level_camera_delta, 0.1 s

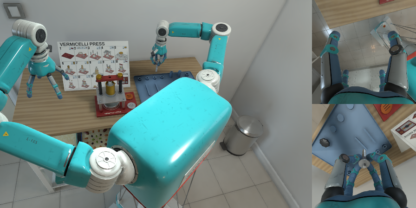R 96 728 1010, 0 100 0, -31 0 95, 20, tips 0 -16 123, 17 0 123, 0 17 123, -17 0 123. L -338 564 571, 0 100 0, 67 0 74, 126, tips 0 73 123, 73 0 123, 0 -73 123, -73 0 123. Base. Camera 973, 9 73 68, 99 -12 0

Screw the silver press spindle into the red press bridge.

R454479474499481500485t500510495i482500491m500482491r518500491 L500500500 B500500500
